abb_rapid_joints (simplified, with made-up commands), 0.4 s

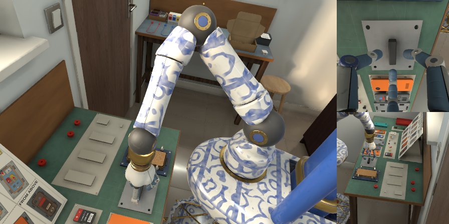R joints 13 46 52 130 -65 38 -72, 353 181 42, -1 0 -100, -94 33 1, 45, tips 0 -31 147, 27 15 147, -26 15 146. Torso joints 543. Base. Camera 213 526 737, 18 -72 -66, -93 -35 13
MoveAbsJ [13.3,46.1,51.9,129.7,-65.3,38.1,-72.4], v10, fine, tool0;
g_MoveTo 45.2;
Set_thumb [0.0,-30.8,146.7];
Set_index [26.6,15.4,146.6];
Set_middle [-26.3,15.1,146.4];
Set_torso [542.9];
Set_base [0.0,0.0,0.0];

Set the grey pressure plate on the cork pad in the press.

MoveAbsJ [10.8,47.8,48.9,129.2,-68.4,36.9,-69.7], v40, fine, tool0;
g_MoveTo 46.1;
Set_thumb [0.0,-31.0,146.8];
Set_index [27.3,16.0,146.7];
Set_middle [-26.7,15.2,146.5];
Set_base [-0.1,-0.1,0.0];
